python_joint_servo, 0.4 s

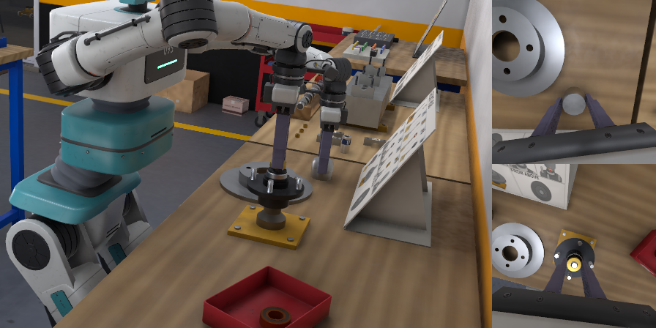R joints 118 16 -108 95 -64 79 62, 432 -35 163, 1 0 -100, 18 -98 0, 34. L joints 84 62 -89 99 -94 86 -131, 463 344 35, 0 0 -100, -22 98 0, 57. Torso joints 307. Base. Camera 733 -1310 625, -26 90 -35, 94 31 10
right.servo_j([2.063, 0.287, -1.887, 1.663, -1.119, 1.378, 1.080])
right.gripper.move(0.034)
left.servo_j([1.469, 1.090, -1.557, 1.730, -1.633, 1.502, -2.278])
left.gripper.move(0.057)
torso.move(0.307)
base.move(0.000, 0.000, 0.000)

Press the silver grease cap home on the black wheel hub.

right.servo_j([2.070, 0.291, -1.911, 1.661, -1.103, 1.366, 1.059])
right.gripper.move(0.020)
left.servo_j([1.470, 1.088, -1.557, 1.728, -1.633, 1.503, -2.278])
left.gripper.move(0.043)
